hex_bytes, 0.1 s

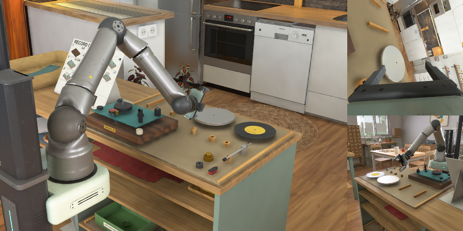R 118 649 1710, 37 30 88, 40 -91 14, 110. Base. Camera 784, 0 38 92, 100 -1 0

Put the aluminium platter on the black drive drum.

7A47E88217A683A705000800800800
